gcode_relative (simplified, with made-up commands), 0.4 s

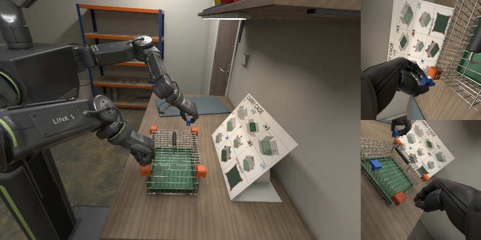R 432 -163 1032, 0 0 -100, 96 29 0, 0, tips 12 36 104, 20 41 105, 5 42 105, -8 35 51, -18 34 46. L 581 133 1018, 10 47 -87, -97 23 1, 15, tips 13 -25 105, 20 -53 105, 6 -52 106, -8 -35 47, -18 -35 43. Base. Camera 525 -568 1409, 2 87 -49, 100 1 6

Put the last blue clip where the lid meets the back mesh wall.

T1 G91 G1 X0.0 Y-0.4 Z-0.1
T1 M100 (thumb) -0.5 -1.0 0.2
T2 G91 G1 X24.3 Y-88.0 Z0.5 A0.0 B-0.2 C9.9 S0.3
T2 M100 (thumb) -1.1 0.6 0.8
T2 M100 (ring) 0.2 -1.2 -0.1
